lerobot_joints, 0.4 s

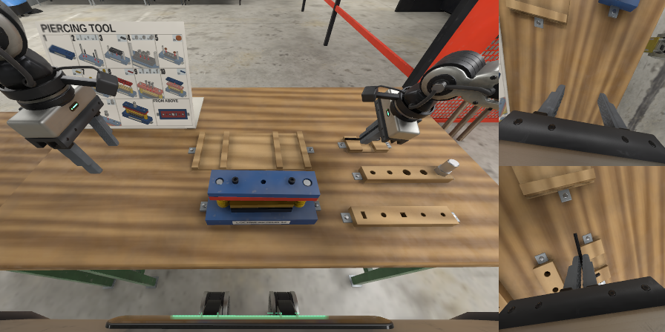R joints 102 67 -112 105 -96 61 -46, 483 -315 937, 30 8 -95, 95 -8 30, 5. L joints 115 71 -108 122 -80 91 -40, 358 290 1013, 0 0 -100, -100 0 0, 62. Torso joints 418. Base. Head 0 52. Camera 115 0 1284, 62 0 -79, 0 -100 0
{"right_j1.pos": 102.4, "right_j2.pos": 66.5, "right_j3.pos": -112.2, "right_j4.pos": 105.1, "right_j5.pos": -96.0, "right_j6.pos": 61.5, "right_j7.pos": -45.8, "right_grip.pos": 5, "left_j1.pos": 115.0, "left_j2.pos": 70.9, "left_j3.pos": -108.0, "left_j4.pos": 121.9, "left_j5.pos": -80.3, "left_j6.pos": 90.6, "left_j7.pos": -40.2, "left_grip.pos": 56, "t1.pos": 418.2, "forward.pos": 0.0, "left.pos": 0.0, "turn_left.pos": 0.0, "pan.pos": 0.1, "tilt.pos": 52.0}

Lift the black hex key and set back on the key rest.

{"right_j1.pos": 96.0, "right_j2.pos": 73.5, "right_j3.pos": -112.9, "right_j4.pos": 102.5, "right_j5.pos": -103.5, "right_j6.pos": 42.6, "right_j7.pos": -56.8, "right_grip.pos": 0, "left_j1.pos": 115.0, "left_j2.pos": 70.9, "left_j3.pos": -108.1, "left_j4.pos": 121.9, "left_j5.pos": -80.3, "left_j6.pos": 90.6, "left_j7.pos": -40.2, "left_grip.pos": 56, "t1.pos": 418.2, "forward.pos": 0.0, "left.pos": 0.0, "turn_left.pos": 0.0, "pan.pos": 0.1, "tilt.pos": 52.0}
